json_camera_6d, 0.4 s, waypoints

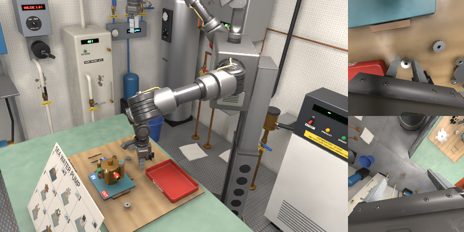R -220 -491 1523, -7 86 51, -9 50 -86, 110. L -158 232 1326, -6 86 50, -27 -50 82, 34. Base. Camera 909, 7 -86 -51
{"right": {"position": [-0.220, -0.491, 1.523], "rotation": [0.994, 0.103, -0.044, -0.090, 0.501, -0.861], "gripper": 0.110}, "left": {"position": [-0.158, 0.232, 1.326], "rotation": [-0.962, 0.082, -0.262, -0.267, -0.501, 0.823], "gripper": 0.034}, "base": [0.000, 0.000, 0.000]}

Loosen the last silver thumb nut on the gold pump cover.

{"right": {"position": [-0.221, -0.490, 1.522], "rotation": [0.994, 0.103, -0.044, -0.090, 0.501, -0.861], "gripper": 0.110}, "left": {"position": [-0.158, 0.228, 1.323], "rotation": [-0.972, 0.061, -0.228, -0.227, -0.504, 0.833], "gripper": 0.034}, "base": [0.000, 0.000, 0.000]}
